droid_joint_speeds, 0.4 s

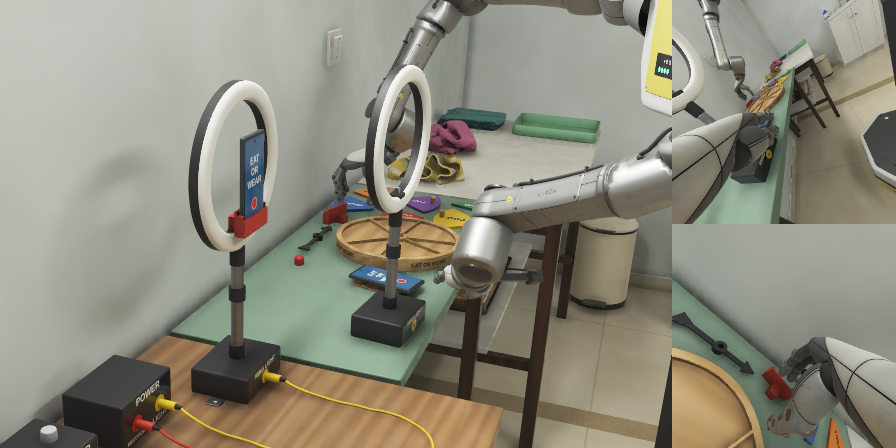R joints 56 80 -113 85 -158 40 -61, 447 -690 861, -6 -20 -98, 72 -69 10, 57, tips 13 15 134, 25 88 136, 6 88 135, -11 88 132. L joints 60 36 -88 88 115 -37 -70, 523 19 861, -4 -14 -99, 31 94 -15, 39, tips 31 -105 101, 29 -155 105, 5 -166 110, -19 -157 105. Torso joints 893. Base. Camera 1189 1157 1490, -33 -88 -33, -94 34 4

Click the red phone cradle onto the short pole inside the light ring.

[-0.18, -0.12, 0.14, -0.49, 0.12, -0.24, 0.26, 0.45, 0.000, 0.000, 0.000, 0.000, 0.000, 0.000, 0.000, 0.000, 0.000, 0.000, 0.000, 0.000, -0.01, 0.00, 0.01, 0.00, 0.01, 0.00, -0.01, 0.62, 0.000, 0.000, 0.000, 0.000, 0.000, 0.000, 0.000, 0.000, 0.000, 0.000, 0.000, 0.000, 0.000, 0.000, 0.000, 0.000]
